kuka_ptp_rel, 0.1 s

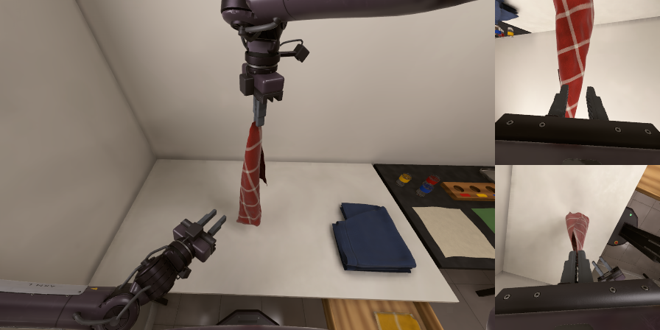R joints 144 -4 -136 71 -66 66 43, 535 -27 1399, 0 0 -100, -92 -40 0, 2. L joints 53 67 -124 135 54 -19 38, 400 93 1143, 82 -52 -25, 54 84 0, 28. Torso joints 934. Base. Head 0 46. Camera 136 2 1646, 70 0 -72, 0 -100 0

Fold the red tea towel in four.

R: PTP_REL {A1 0.47, A2 0.26, A3 -0.13, A4 1.01, A5 1.16, A6 -0.08, A7 -2.54}
R: GRIP(3.6)
L: PTP_REL {A1 0.98, A2 1.51, A3 -0.15, A4 -0.25, A5 -2.50, A6 2.00, A7 1.34}
